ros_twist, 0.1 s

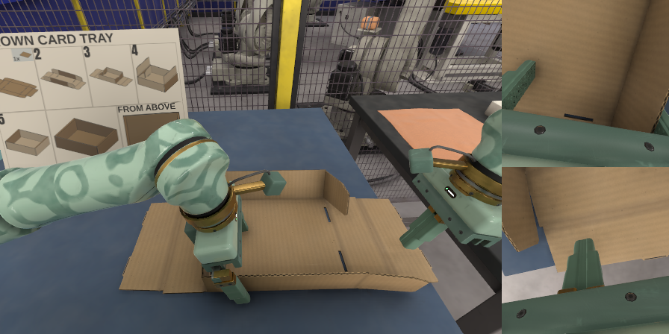R 472 -272 40, 0 27 -96, 100 -1 0, 0. L 470 0 16, 1 -26 -97, -100 2 -2, 110. Base. Head -3 40. Camera 258 -4 383, 77 -4 -64, -5 -100 0

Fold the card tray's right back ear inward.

right_twist: {linear: {x: -0.164, y: -0.033, z: 0.002}, angular: {x: 0.05, y: 0.14, z: 0.05}}
right_gripper: {position: 0.000}
left_twist: {linear: {x: 0.000, y: 0.000, z: 0.000}, angular: {x: 0.00, y: 0.00, z: 0.00}}
left_gripper: {position: 0.110}
cmd_vel: {linear: {x: 0.000, y: 0.000}, angular: {z: 0.00}}
head: {pan: 0.00, tilt: 0.00}
